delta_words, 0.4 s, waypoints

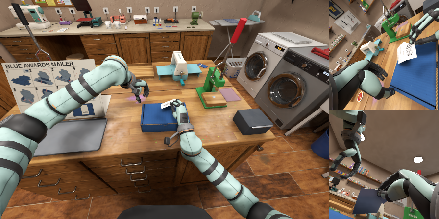R 34 391 409, -39 29 87, 17 -91 38, 0, tips 13 35 104, 18 43 105, 3 42 105. L -100 378 442, -1 100 -1, -50 -1 -87, 32, tips 13 -17 105, 18 -62 105, 3 -62 106. Base. Head -1 41. Camera 541, 0 72 70, 100 0 0

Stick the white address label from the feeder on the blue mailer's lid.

R right 1 down 27 near 9 cw 1 tipleft 2t502505498i499495498m500499499 L right 64 down 22 away 12 tipaway 1 cw 8 open 1t500500500 B500500500
